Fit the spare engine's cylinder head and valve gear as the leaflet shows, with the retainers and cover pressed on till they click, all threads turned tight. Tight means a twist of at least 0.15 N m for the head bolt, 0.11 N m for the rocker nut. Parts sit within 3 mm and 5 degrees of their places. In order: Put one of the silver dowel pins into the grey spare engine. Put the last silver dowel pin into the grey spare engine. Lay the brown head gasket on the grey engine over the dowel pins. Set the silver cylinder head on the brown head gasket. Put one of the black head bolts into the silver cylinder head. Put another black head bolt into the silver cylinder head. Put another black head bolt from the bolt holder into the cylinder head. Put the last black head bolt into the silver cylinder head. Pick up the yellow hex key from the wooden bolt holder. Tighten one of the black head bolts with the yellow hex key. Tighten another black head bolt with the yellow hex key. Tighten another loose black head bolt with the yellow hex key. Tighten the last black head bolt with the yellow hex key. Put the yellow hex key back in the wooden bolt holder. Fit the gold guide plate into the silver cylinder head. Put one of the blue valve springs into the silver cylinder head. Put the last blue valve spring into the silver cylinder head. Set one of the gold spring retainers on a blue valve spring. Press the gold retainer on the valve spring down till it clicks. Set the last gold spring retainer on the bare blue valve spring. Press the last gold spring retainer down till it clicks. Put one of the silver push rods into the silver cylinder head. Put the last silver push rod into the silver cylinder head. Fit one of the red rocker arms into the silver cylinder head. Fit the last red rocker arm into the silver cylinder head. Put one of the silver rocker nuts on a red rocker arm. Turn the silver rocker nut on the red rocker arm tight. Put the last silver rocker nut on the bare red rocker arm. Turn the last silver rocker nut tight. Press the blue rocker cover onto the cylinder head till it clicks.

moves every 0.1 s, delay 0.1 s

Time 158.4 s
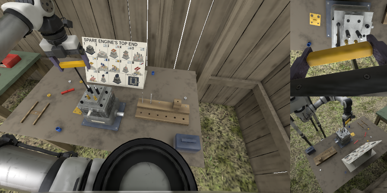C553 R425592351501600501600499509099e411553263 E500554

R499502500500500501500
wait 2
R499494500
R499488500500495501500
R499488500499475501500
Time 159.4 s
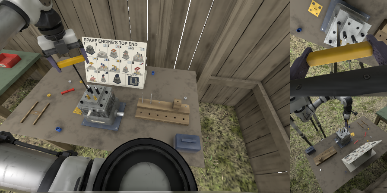C553 R424588351500600500581500558099e413548263 E500554

R500500500500436499500
R501500500500436499500e505487497
R500500500500436499500e501497500
R500500500499435500500
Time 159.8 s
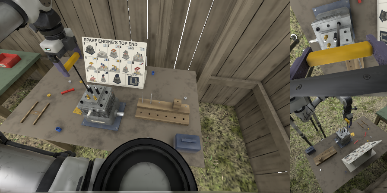C553 R425588351500600501495499600099e415541261 E500554

R500500500499435500500e499502501
R500499500500436500500
R500500500500436500500e498504500
R500500500500436500500
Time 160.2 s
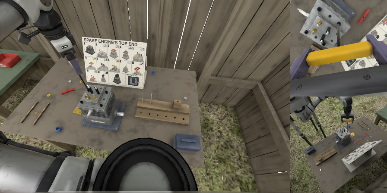C553 R424588351500600501420500560099e415540261 E500554

R501500500500435499500e499503501
R500500500500435499500e500501500
R500500500500436500500e500500500
R499500500499436500500e500500501
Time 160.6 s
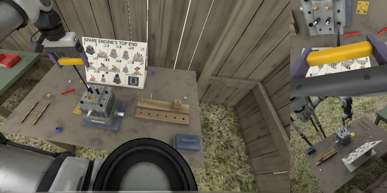C553 R425588351500600501401500486099e415541261 E500554

R500500500499436500500e500500501
R500500500500435499500e499503501
R500500500500435500500
R500500500500435500500e499502500
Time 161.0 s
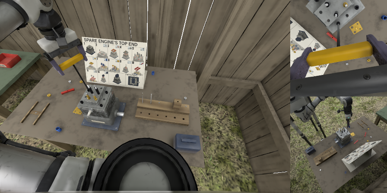C553 R424589351500600501458501409099e415540261 E500554

R500499500499436500500
R500500500500436499500e499503501
R500500500499440499500e500501500
R500500500500460500500
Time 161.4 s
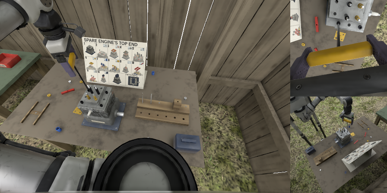C553 R424589351500600501544501410099e415541261 E500554

R500500500500483500500
hold
R500500500500500500500
R500499500
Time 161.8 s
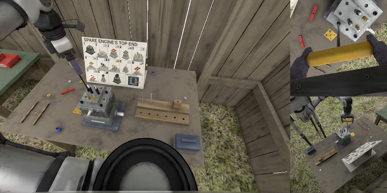C553 R424589351500600500564500423099e416540261 E500554

R500500500
R501503500
R500506499
R500509499
R500508500500512500500
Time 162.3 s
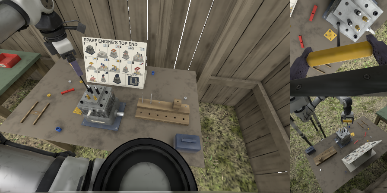C553 R425591351500600501564500423099e415541261 E500554

R500505500500534500500
R500501500500552500500
R500501500500559500500
R500501500500560500500
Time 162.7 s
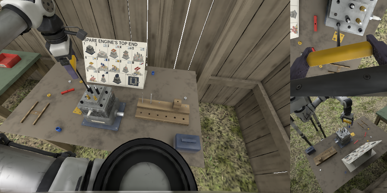C553 R425592351500600500510500401099e413546261 E500554

R500501499500560500500
R500501499500560500500
R500501499500560500500
R500501499500560500500e499503501
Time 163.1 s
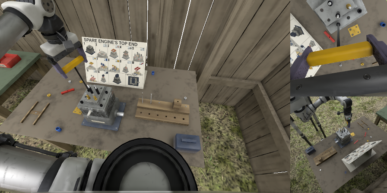C553 R425592351500600501434500425099e412551262 E500554

R500501499500560500500
R500501499500560500500
R500501500499561500500e501498501
R500501500499561500500
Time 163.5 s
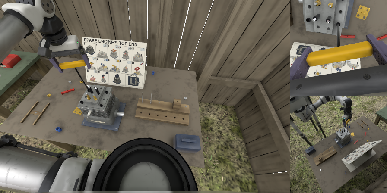C553 R425592351500600501400500498099e412552263 E500554

R500501499499560501500e500501500
R500501499499560501500e501497500
R500501499499560500500
R499501499499560500500e499504501
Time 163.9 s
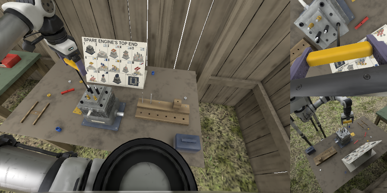C553 R425592351500600501431499573099e412551262 E500554

R500501499499560501500e500500501
R500501499499560501500e501496499
R500501499499560501500
R499501499499560501500e501497501
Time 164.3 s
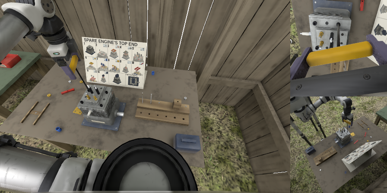C553 R425592351500600502507498600099e411552262 E500554

R499501500499560501500e502494501
R499501499499548501500
R500501499499527501500
hold
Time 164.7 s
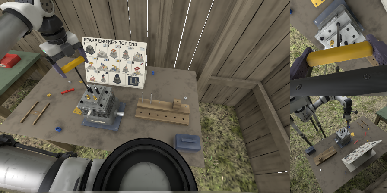C553 R425592351500600501564499577099e412551262 E500554

hold
hold
R499501500499496501500
R499500500499492500500
R499494499499492500500
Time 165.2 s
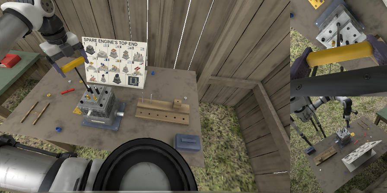C553 R425592351500600501564499577099e412551262 E500554

R500487499499494501500
R500477499499489501500
R501471500499480500500
R500466500500463500500
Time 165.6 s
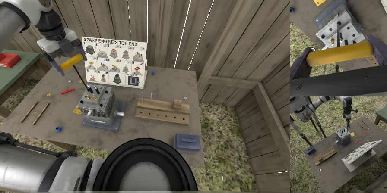C553 R425586351500600500551500586099e413546263 E500554

R501463500499450500500
R503462500499442500500e510478504
R506464499499440500500e506490507
R510470499500439500500e503497508
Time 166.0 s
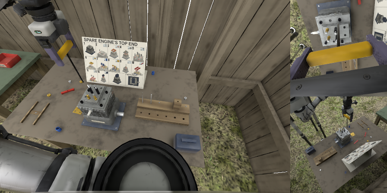C553 R425571351500600500485500599099e417538265 E500554

R514475498500439500500e502499507
R521483496499440500500e502498505
R527491496499441500500e501499504
R528501496499442500500e501498500
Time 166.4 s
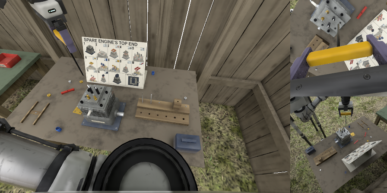C553 R432562350500600499417500556099e418537267 E500554

R526509496500443500500e500499497
R522517496500443500500e499501495
R520523497500443500500e497505496
R517527498499442499500e498502495
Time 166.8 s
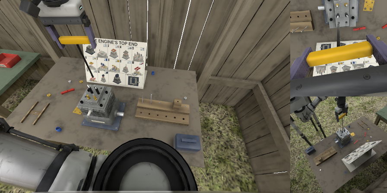C553 R442566348500600500402500481099e418537266 E500554

R514530499499441499500e495509498
R511532499499442500500e496507497
R510534499500444500500e498502495
R508529499500453501500e501495493
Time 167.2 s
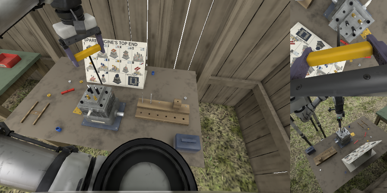C553 R447579348501600499445500416099e417539264 E500554

R506520499500466500500e499500497
R503511499500481500500e498505501
R501504500500492500500
hold
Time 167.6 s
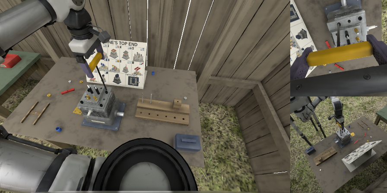C553 R449587347501600500484500401099e416540263 E500554

hold
hold
R498503500500508500500
R497505500500515500500
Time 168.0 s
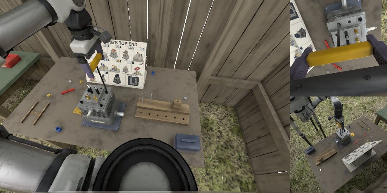C553 R449587347500600500484500401099e416540264 E500554

R497506500500520500500
R497506501500519500500
R498508500500512500500
R499509500
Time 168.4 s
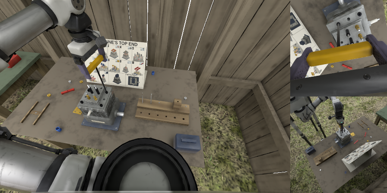C553 R448589348500600500459500409099e414544264 E500554

R500506500
R500503500500500500500
hold
hold
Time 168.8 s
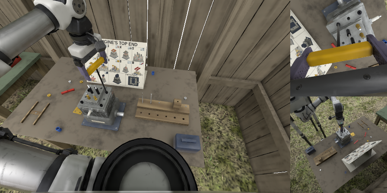C553 R448591348500600500458500409099e414545264 E500554

R500503500500525500500
R500503500500549500500
R500503500500564500500
R499503500500565499500e497511502
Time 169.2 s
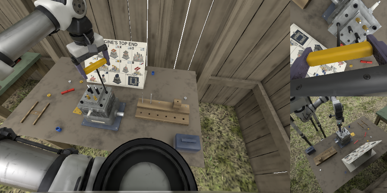C553 R448591348500600500418500443099e413549266 E500554

R499503500500565499500e499505501
R500503500500565500500e501497499
R500503500500565500500
R500503500500565500500e500499499
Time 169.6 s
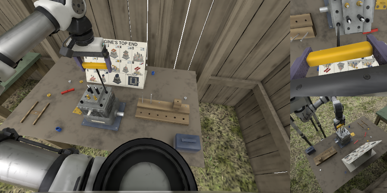C553 R448590348500600501404500528099e413550266 E500554

R499503500500565500500e499502500
R500503499500566500500e500498499
R500503500500566500500e500501501
R499503500499565500500e501497500
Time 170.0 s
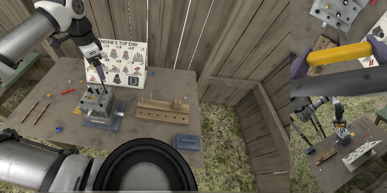C553 R448591348500600501462499593099e413550266 E500554

R499503500499565500500e500500501
R499503499500565500500e499504501
R499503499500565500500e500500500
R499503499500565500500
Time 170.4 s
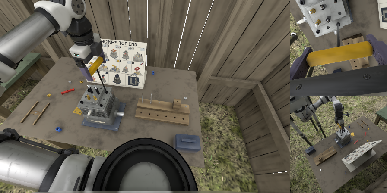C553 R448591348501600501548499588099e413550266 E500554

R500503500500565501500e501497500
R500503500500566501500e500501502
R499503500500565501500
R499503500500561500500
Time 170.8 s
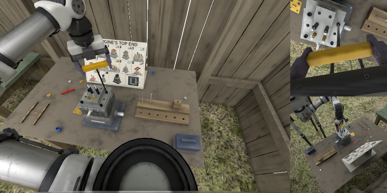C553 R448591348501600500598499517099e412552266 E500554

R499503500500541500500
hold
hold
hold
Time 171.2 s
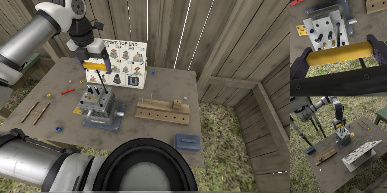C553 R448591348501600500598499481099e412556268 E500554

R499496500
R499490500499496500500
R499489500499475501500
R500494499499453501500e505478494
R500498499500439500500
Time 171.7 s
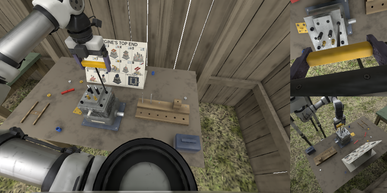C553 R448588348500600500600500502099e413551267 E500554

R500500500500436500500
R501500501500436500500
R501500501499436500500
R500499500499436500500e505486497
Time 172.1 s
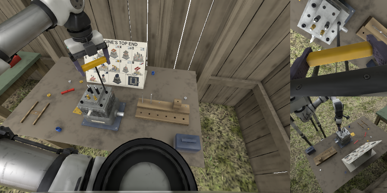C553 R448588348500600500562500578099e415542264 E500554

R500499500500436500500e503492497
R500500500500436500500e499502499
R500501500500435500500
R500500500499435500500e499501500
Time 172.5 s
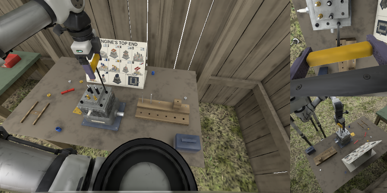C553 R448588348501600500479500598099e416540263 E500554

R500500500499436500500e499501499
R500500500500436500500e498505501
R499500500499436500500e499503500
R500500500499435500500e500500500
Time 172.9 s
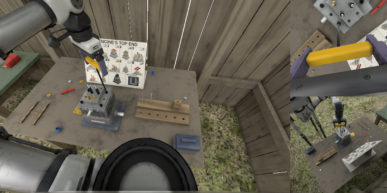C553 R448588348500600500411500546099e416541263 E500554

R500500500499435500500e500500500
R500500500500436500500e501497499
R500500500500436500500e499503500
R500500500499436500500e501497500
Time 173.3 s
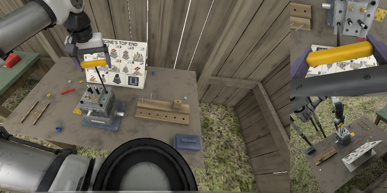C553 R448588348501600500408501460099e416540263 E500554

R500500500499435500500e500501501
R500499500499435500500e501497500
R501500499499435500500e499503501
R500500500499436500500e499502501
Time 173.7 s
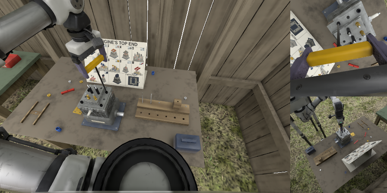C553 R448588348501600500463500407099e416540263 E500554

R500501500499440500500e499504501
R500500500499460500500
hold
R500499500500497500500
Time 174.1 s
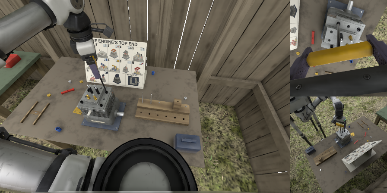C553 R448588347501600500538499408099e416541263 E500554

hold
hold
R500502500
R499505500
R499508500
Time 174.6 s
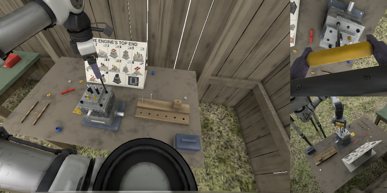C553 R448589348501600500541499409099e416541263 E500554

R500508501500504500500
R500506500501524500500
R500502500501547501500
R499502500501561500500e492526507
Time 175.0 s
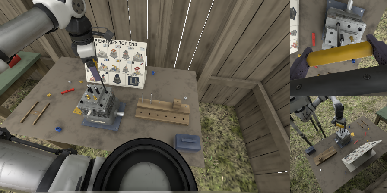C553 R448591348501600500522500402099e415542264 E500554

R499502501500564500500
R499502500501565500500e497510502
R500502500501565500500
R500502500501565500500e500498498
